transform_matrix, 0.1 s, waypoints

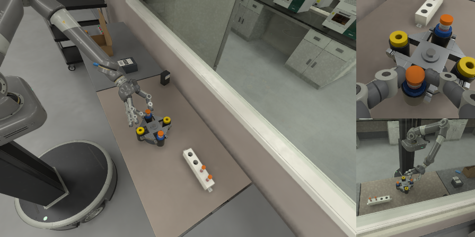R 532 -247 132, 18 -82 -55, -98 -21 -1, 23, tips 0 -25 176, 30 95 176, 0 21 178, -30 105 172. Camera 226 -703 788, 48 38 -79, 72 -69 11
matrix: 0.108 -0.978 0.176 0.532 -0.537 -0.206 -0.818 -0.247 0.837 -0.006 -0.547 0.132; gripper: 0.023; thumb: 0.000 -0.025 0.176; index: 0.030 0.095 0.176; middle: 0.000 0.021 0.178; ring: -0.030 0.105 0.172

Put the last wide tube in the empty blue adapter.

matrix: 0.109 -0.978 0.177 0.532 -0.530 -0.208 -0.822 -0.246 0.841 -0.005 -0.541 0.130; gripper: 0.008; thumb: 0.000 -0.018 0.174; middle: 0.000 0.010 0.174; ring: -0.030 0.108 0.170
